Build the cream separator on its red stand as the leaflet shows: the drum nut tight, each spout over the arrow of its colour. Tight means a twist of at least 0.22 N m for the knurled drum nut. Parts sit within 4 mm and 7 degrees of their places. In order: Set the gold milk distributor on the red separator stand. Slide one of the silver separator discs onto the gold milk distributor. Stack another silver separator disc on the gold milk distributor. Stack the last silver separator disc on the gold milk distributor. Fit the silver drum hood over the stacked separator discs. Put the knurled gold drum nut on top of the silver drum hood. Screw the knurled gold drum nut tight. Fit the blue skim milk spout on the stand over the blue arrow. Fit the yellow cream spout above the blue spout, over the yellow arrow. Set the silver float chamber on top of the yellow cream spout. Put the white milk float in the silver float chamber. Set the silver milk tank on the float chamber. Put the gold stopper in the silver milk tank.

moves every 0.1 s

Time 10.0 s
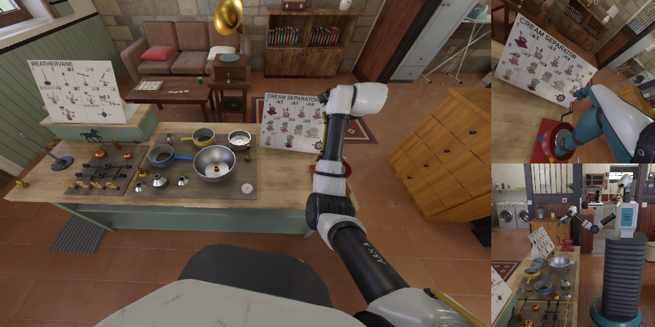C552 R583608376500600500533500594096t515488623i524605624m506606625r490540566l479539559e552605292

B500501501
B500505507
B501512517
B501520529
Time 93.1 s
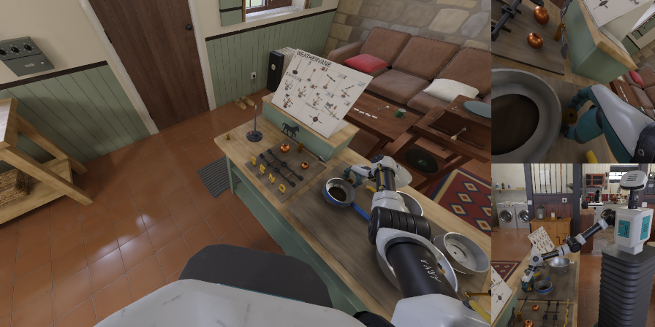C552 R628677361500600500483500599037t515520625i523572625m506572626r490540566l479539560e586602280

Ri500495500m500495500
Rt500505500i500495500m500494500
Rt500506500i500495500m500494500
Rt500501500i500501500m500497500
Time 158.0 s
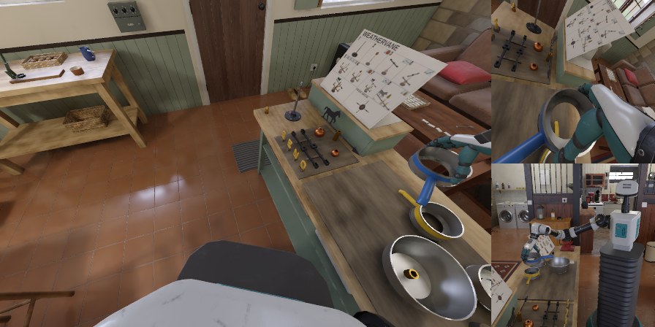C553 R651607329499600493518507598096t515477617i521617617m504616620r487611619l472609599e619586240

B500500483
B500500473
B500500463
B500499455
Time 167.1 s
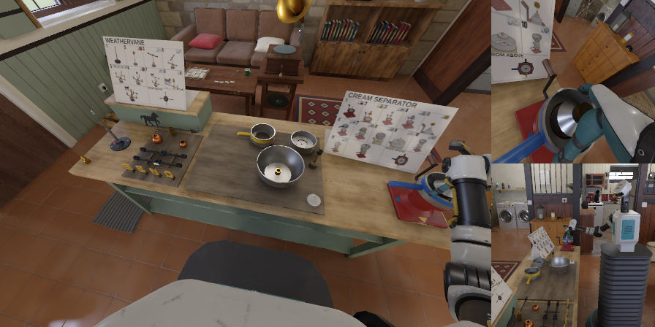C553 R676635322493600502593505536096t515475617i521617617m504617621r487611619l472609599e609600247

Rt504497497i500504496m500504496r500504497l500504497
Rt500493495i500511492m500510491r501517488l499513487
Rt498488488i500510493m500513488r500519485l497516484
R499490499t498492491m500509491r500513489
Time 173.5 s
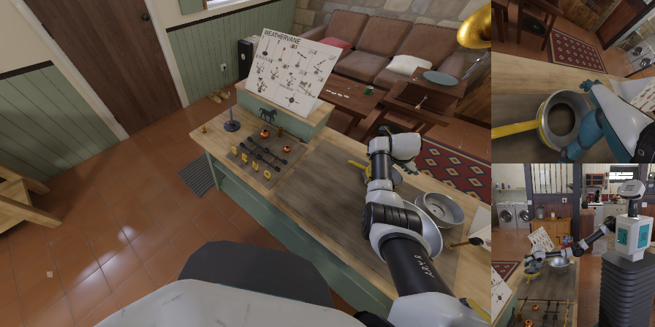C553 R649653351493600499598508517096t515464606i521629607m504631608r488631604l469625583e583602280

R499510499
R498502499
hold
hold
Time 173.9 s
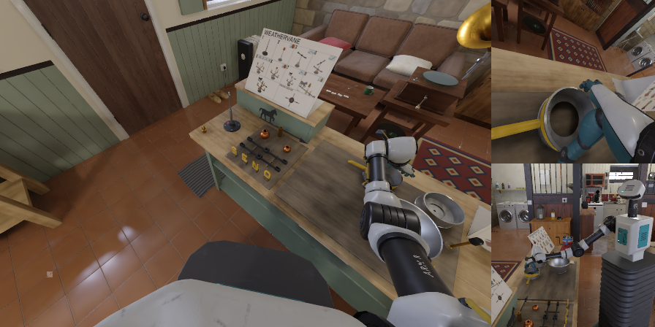C553 R649656351493600499598507517096t515464606i521629607m504631608r488631604l469625583e582603280

R499498499
R499499499t500505505i500495504m500495505r500495505l501496505
R499499499
R499499499i500496504m500495504r500495504l501496505
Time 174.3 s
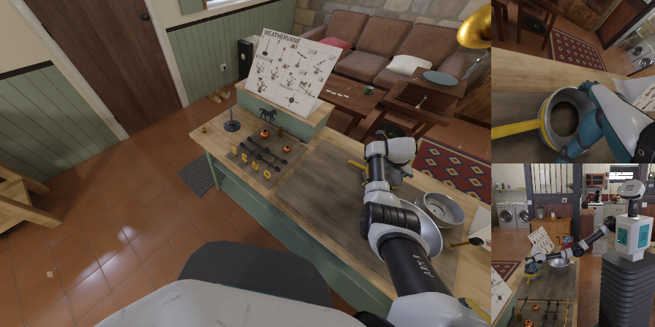C553 R649656351493600499598507517096t515468610i521625611m504626612r488627609l470622587e582602280

Rt500502502i500496503m500494504r500494504l502495505
R499498499t500502502i500496504m500495504r500494504l501495505
Rt500502503i500495504m500495504r500495504l501496504
Rt500503503i500495504m500495504r500496503l500496503
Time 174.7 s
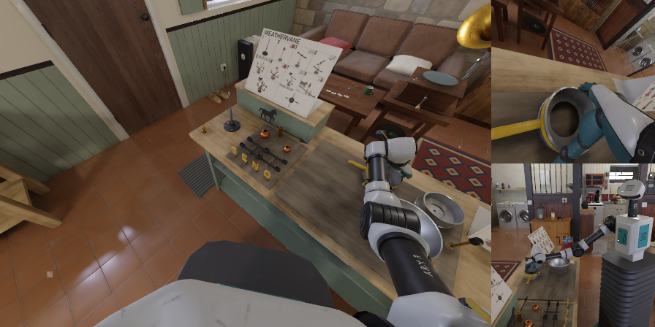C553 R650656351493600499598507517096t515471613i521621615m504620617r488620613l472616593e582602280

Rt500503502i500499500m500495504r500496503l500496504
Rt500504501m500495503r500495503l500496503
Rt500502501i500499500m500499500r500495504l500496503
Rt500507503i500494503m500496500
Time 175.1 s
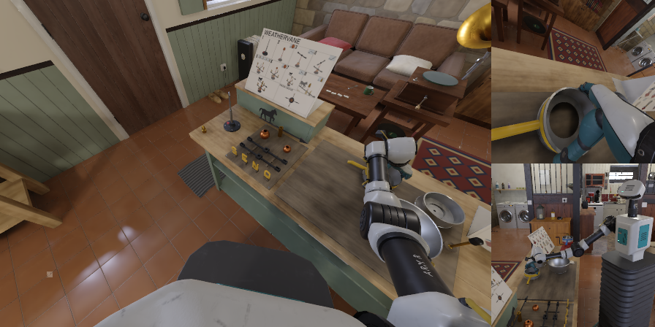C553 R650656351493600499598507517096t515474615i521619615m504618619r488614618l472611598e582602280

Rt500515506i500489505m500493501
Rt501522508i500486506m500490502
Rm500490502
Rt500523507i500485506m500487504r500497501l500498502
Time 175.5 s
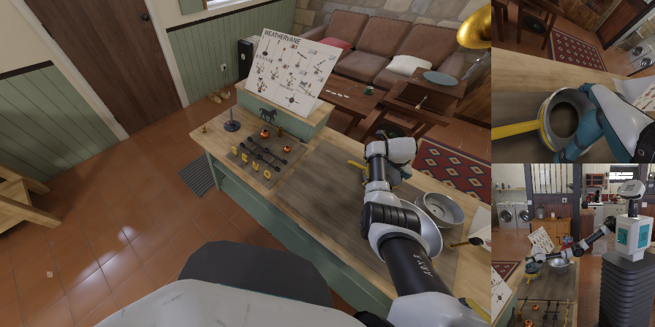C553 R650656351493600499598507517096t515477617i521617617m504617619r488613619l472610598e582602281

Rt500522507
R499491498r500494502
R499475495
R499465492500494500500
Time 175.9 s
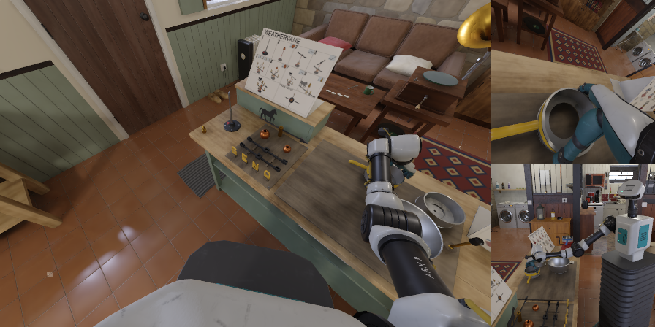C553 R649651350493600499598507518096t517477617i522616617m503616620r487611619l472608600e583603279

R499466490500483500500
R498472490500475500500
R499474491500471499500t497523506i498488505m502489502
R499475492500471500500
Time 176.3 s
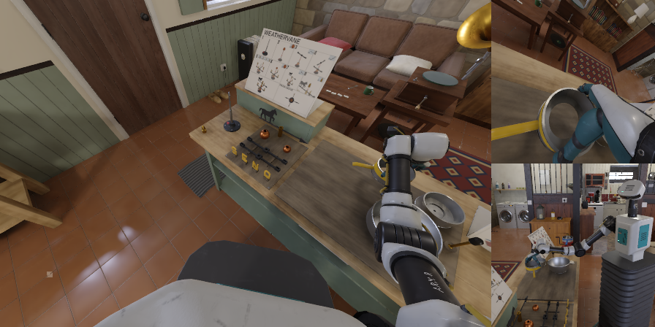C553 R649640347495600496586507551096t516477617i521616618m504616620r487611619l472608600e589607269

R499476492500471500500
R499476491501471500500
R499477491501471500500
R499477490500471501500t496521506m501488503r501495501
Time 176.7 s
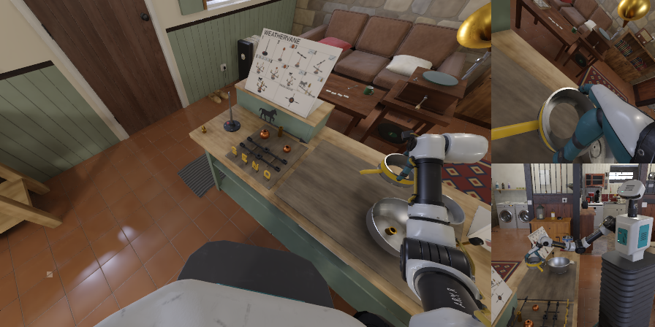C553 R649632343497600495559506581096t516477617i521616617m504616620r487611619l472608600e598606260

R499476491500470501500
R499476491500470500500
R499476491501471500500
R499476491501471501500r502496501
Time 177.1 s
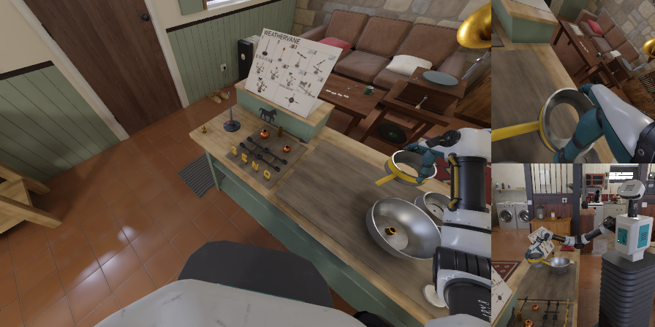C553 R649624340499600493520507598096t515477617i521616618m503616620r487611619l472608600e607599254

R499476490500471501500
R499476490500471500500
R499476491500472500500
R499476491500472500500
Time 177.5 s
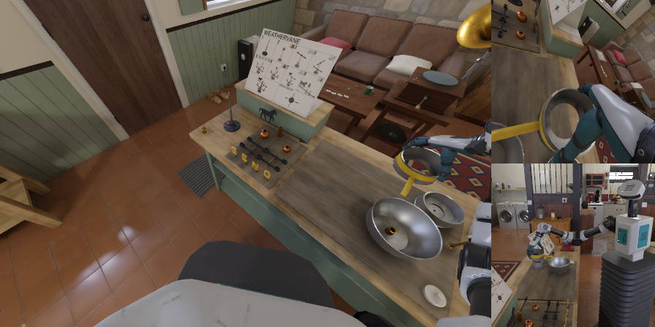C553 R649615337502600493479507598096t515477617i521616618m503616620r488611619l472608600e612591254

R498477491500471501500
R498476490500471500500
R498476490500471500500
R498481492500477500500t497520506m502487503r501495502
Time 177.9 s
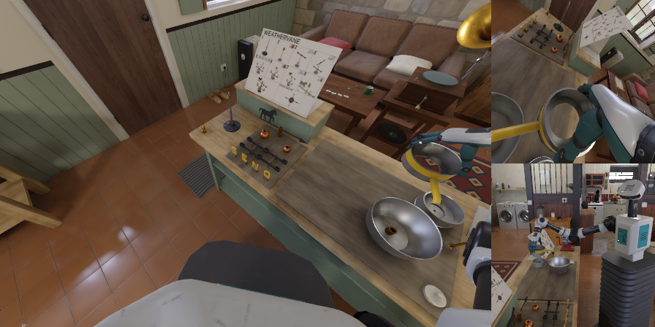C553 R649606333504600495442507581096t515477617i521616618m503616620r488612619l472608600e613583261

R498489495500488500500
hold
Rt498520506i498489504r501494502
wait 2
R498498499
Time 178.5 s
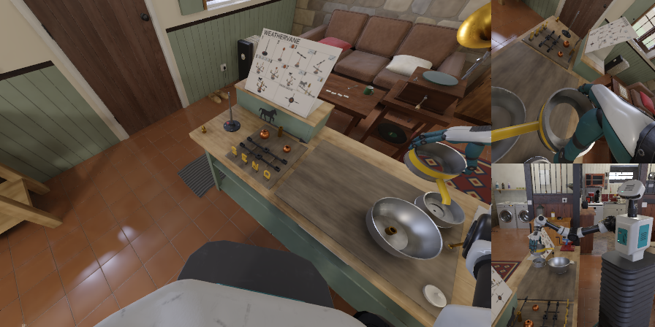C553 R649605332505600495437507578096t515477617i521616618m504616620r488611619l472608600e613581264

hold
R498499499
hold
Rt498519506i497489504r501493502
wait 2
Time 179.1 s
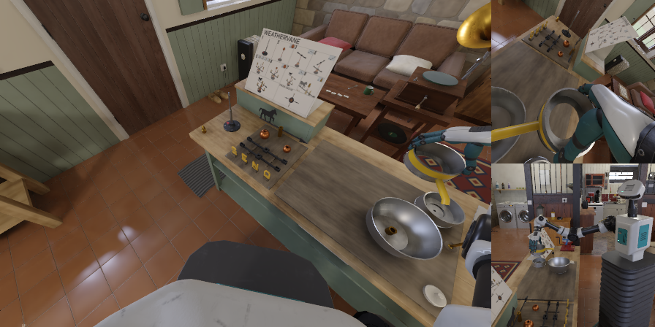C553 R649606332505600495437507578096t515476617i521616618m504616621r488611619l472608600e613581264

B500499499
B498496495
B496491490
B493485484
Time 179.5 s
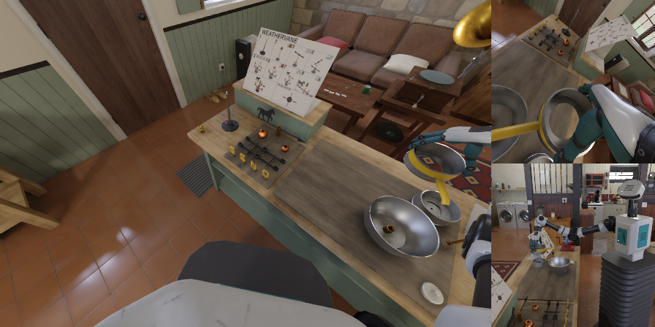C553 R649605332505600495437507578096t515476617i521616618m504616621r487611620l472608600e614581263

B491480479
B488475473
B487472469
B485468465
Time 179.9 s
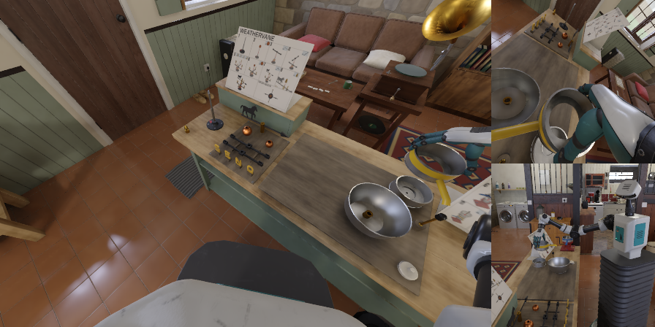C553 R650606332505600495437507578096t515476617i521616618m504616621r487611620l472608600e613581263

B484466462
B482463459
B481461456
Rt498518505i498490503r501492503 B480460455
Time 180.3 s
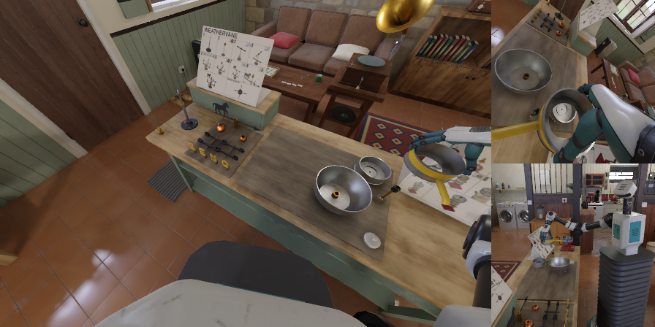C553 R649606332505600495437507578096t515476617i521616618m504616621r487611620l472608600e613581263

B480459454
B480459454
Rt496518505i498490504r502494502 B480460455
B481461457
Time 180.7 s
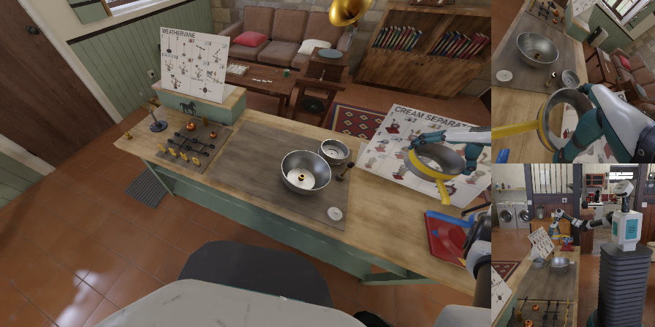C553 R649606332504600495437507578096t516477617i520616617m504616621r487611620l472608600e612581263

B482462458
B484465461
B485468465
B487472469
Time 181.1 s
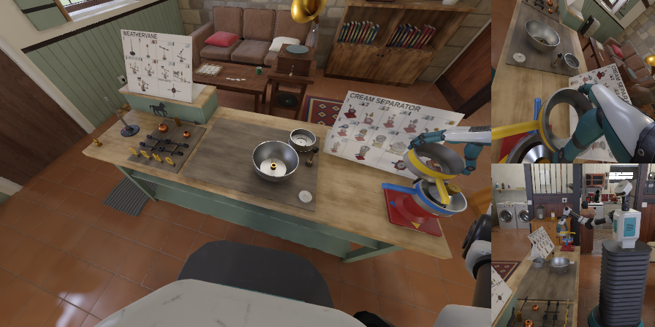C553 R649606333504600495437507578096t516477617i520616617m504616621r488611620l472608600e612581264

Rt495517505 B488476473
B490480478
B493485484
B496490489
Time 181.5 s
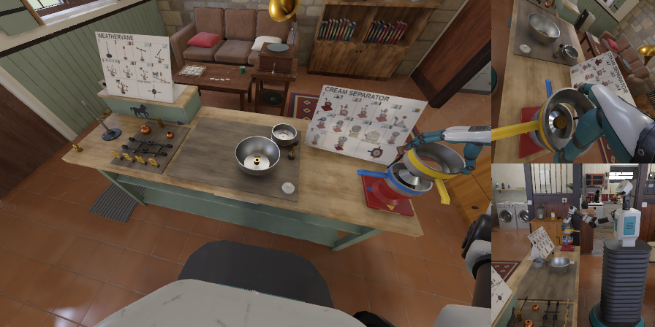C553 R649606333504600495437506578096t515477617i520616617m504616621r488611620l472608600e612581264

B498495494
hold
hold
hold
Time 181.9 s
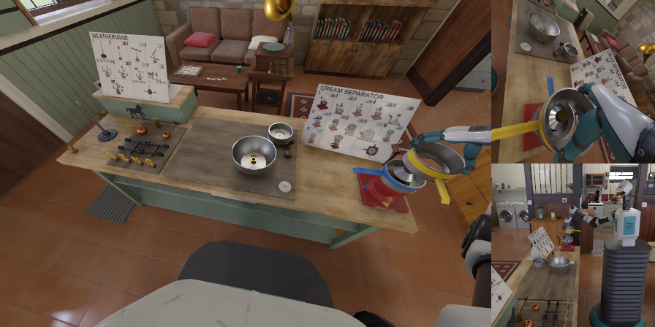C553 R649605333505600495437507578096t515477617i520616617m504616621r488611620l472608600e613581264

hold
hold
R496503504
R493510510499500501500
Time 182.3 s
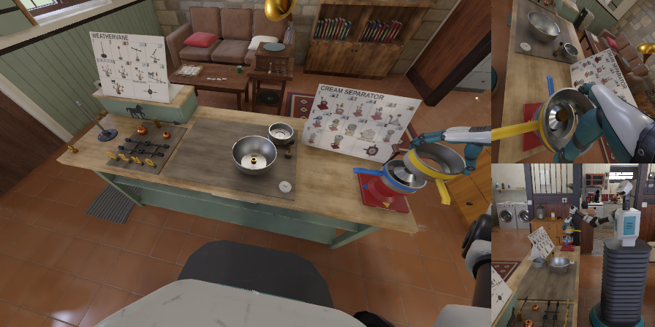C553 R649606333505600495437507578096t515477617i520616617m504616621r488611620l472608600e612581264

R493520511
R496525506t496516505m502487503
R498525500
R499520498
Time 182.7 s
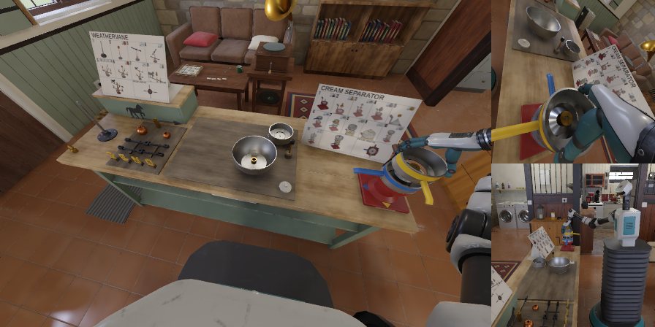C553 R648616336503600494437507578096t515477617i520616617m504616621r488611620l472608600e610584267

R498510498
R498502499
hold
hold
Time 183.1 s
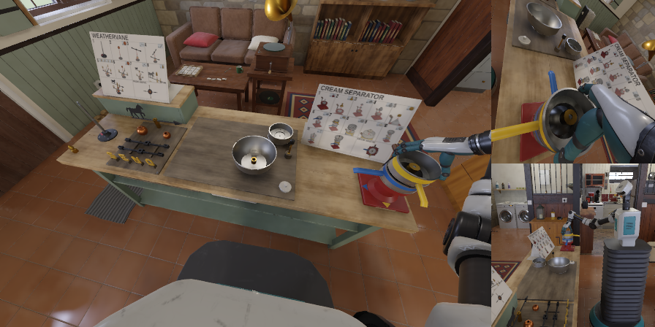C553 R648620336504600494437507578096t515477617i520616617m504616621r488611620l472608600e609585266

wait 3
R499496498
hold
hold
R498497498t497516505i499491504m501487503r501493502
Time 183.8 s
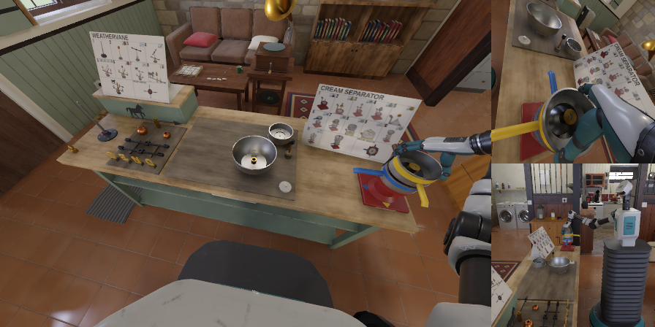C553 R648619336504600494437507578096t515477617i520616617m504616621r488611620l472608600e609585266

hold
hold
R498498499
R497500500499499501500
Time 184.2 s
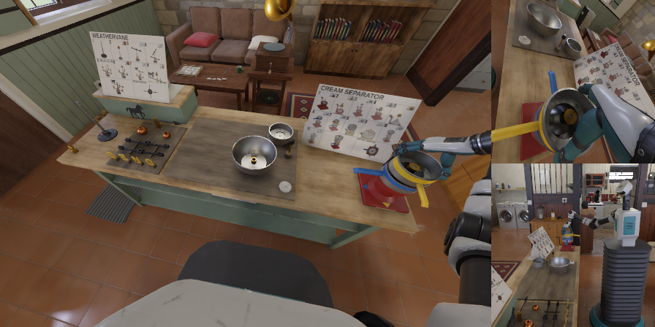C553 R648619336504600494437507578096t515477617i521616618m504616621r488611620l472608600e609585266

R497502500499499502500
R497502500499500501500
R498503499
R498503498
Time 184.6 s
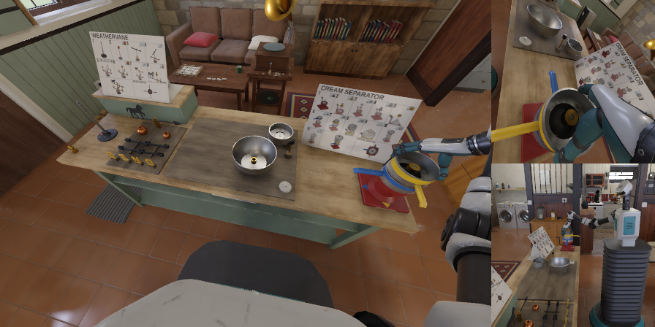C553 R647621336502600493437507577096t515477617i521616618m504616621r488611620l472608600e608584268

R498504498
R498502499t498516505i498491503m501487502
R498501499
R498497499
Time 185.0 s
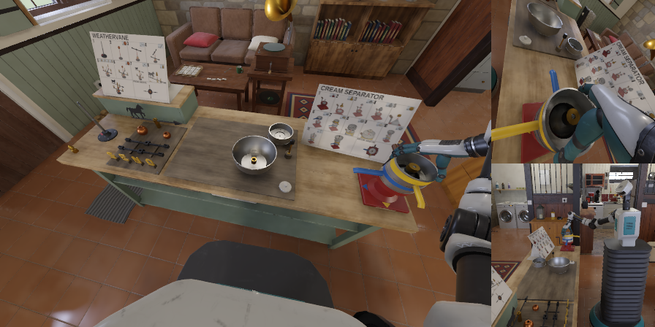C553 R648623337502600493437506577096t515476617i521616617m504616621r488611620l472608600e609585268

R498497499
hold
hold
hold
hold
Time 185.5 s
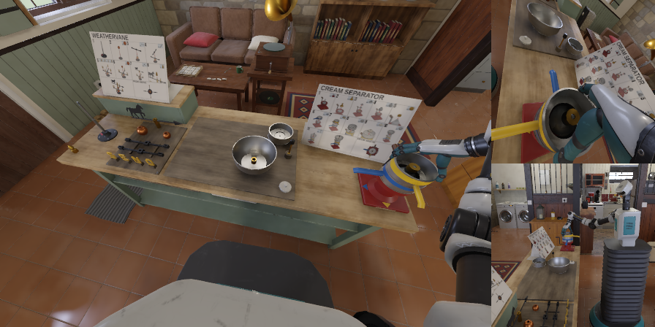C553 R647622336502600493437507577096t516476617i520616617m504616621r488611620l472608600e608585268

Rt499512505i499495503m501491502r501495501
R498497498t499502501i500499501m500498501r500499500
Rt501499499i500501499m500502499r500502499l500501499
Rt501497498i500503497m500504497r500504498l500504497
Rt499495496i500506494m500508493r500507495l501505496
R498496499t496488487i500512490m500512488r500515488l497518482
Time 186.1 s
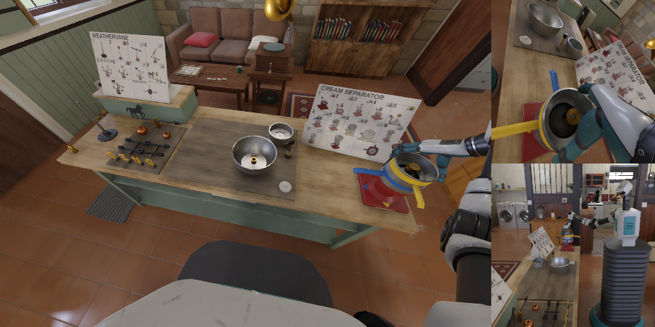C553 R647622336502600493437507577096t516472615i521620614m504621617r487615617l472610598e608585268

R498487499t499491491i500510493l497515484
R497477500m500506495
R492475506500503500500r500506495l499503496
R486480514500507500500r500504497
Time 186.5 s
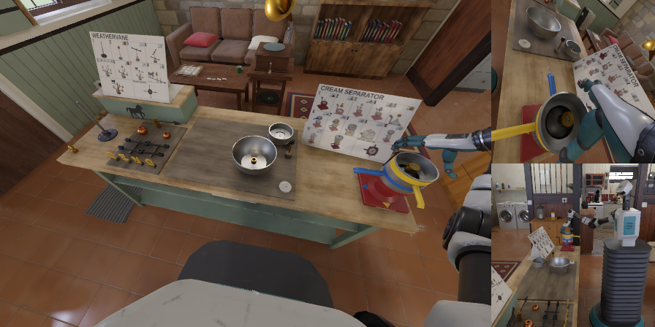C553 R646616337502600493438507578096t515463606i521630607m504631608r487629606l470623586e609583269

R482488518500511500500
R483494518501513500500m500499500
R489498510501509500500
R495498503
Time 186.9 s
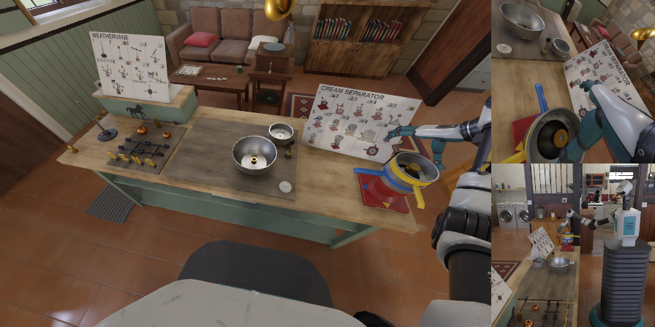C553 R641613344501600493450507586096t515463606i521630607m504630608r487631604l470623586e607586269

hold
R498498499500500500500t500501500
hold
hold
hold
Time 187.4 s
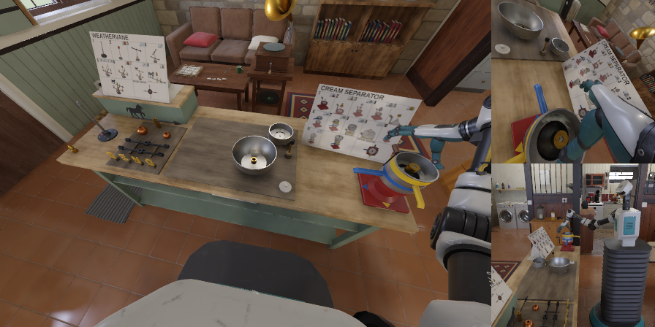C553 R640613344501600493451507587096t515464606i521630607m504630608r487631604l470623586e606587270

B500501501
B504506510
B511515525
B518526543
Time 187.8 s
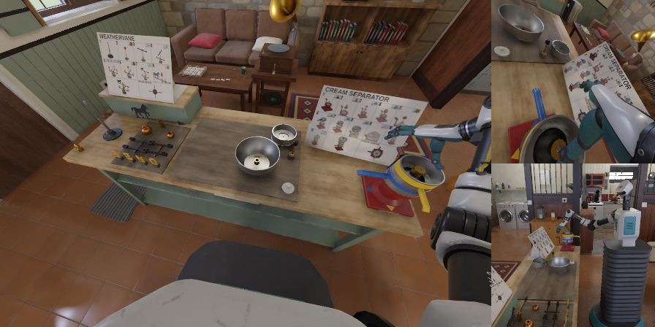C553 R640613345500600494451506587096t515464606i521630607m504630608r487631604l470623586e605587272

B523535556
B526540565
B526541565
B524538561
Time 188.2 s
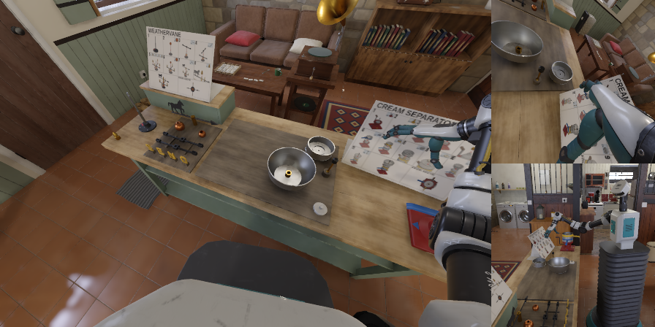C553 R640613344501600493450507587096t515464606i521630607m504630608r487631604l470623586e606587269

B519531551
B513521535
B506509516
hold
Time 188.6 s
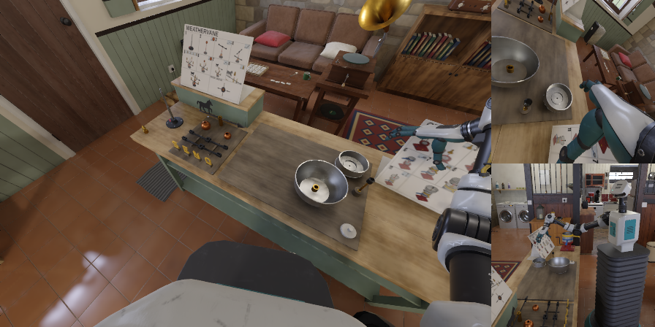C553 R642613343501600493451507587096t515464606i521630607m504630608r487631604l470623585e609586267

hold
hold
hold
hold
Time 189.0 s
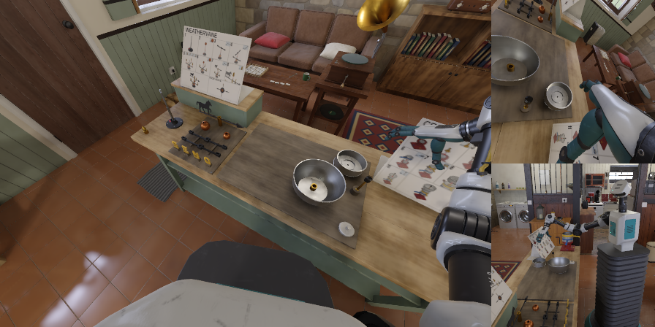C553 R640613344501600493451506587096t515464606i521630607m504630608r487631604l470624585e606587270

hold
hold
hold
hold
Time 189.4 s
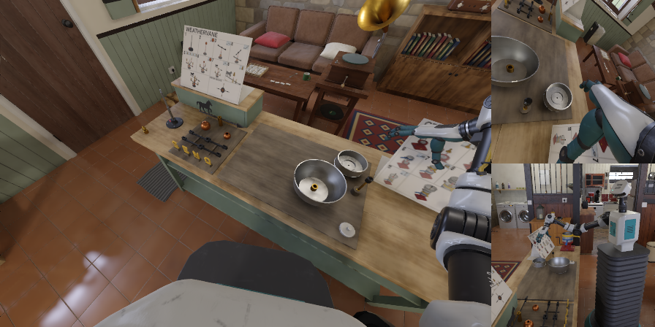C553 R641613344501600493451506587096t515464606i521630607m504630608r487631604l470624585e606586270

hold
R492508507500505500500
R486519515500509499500
R481529521500513499500
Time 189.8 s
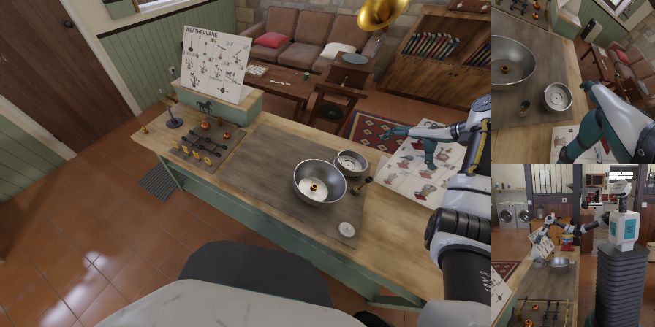C553 R638617347500600493456507590096t515464606i521630607m504630608r487631604l470624585e604589270

R479532524501515499500
R478534526501516499500
R478535526501517498500
R479534526500517498500
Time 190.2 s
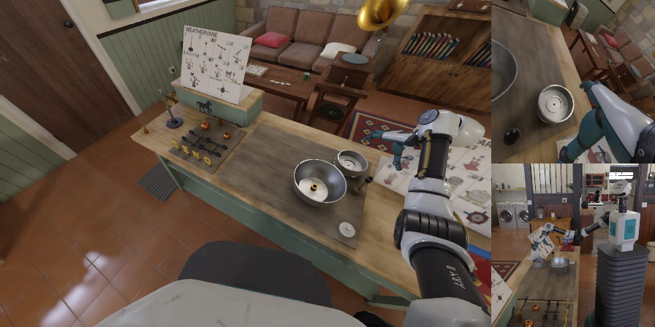C553 R630631358500600493477507597096t515464606i521630607m504630608r487631604l470624585e595598274

R479534525500516499500
R481530523500514499500
R484525518501512498500
R490514510
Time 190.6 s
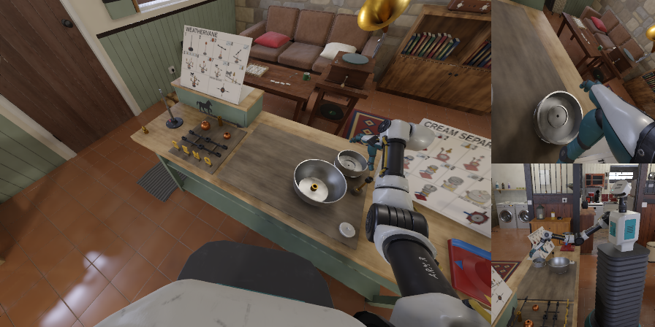C553 R623645367500600493498507600096t515464606i521630607m504630608r487631604l470624585e584602279

R495504503
hold
R499497499500500500500
R499498499
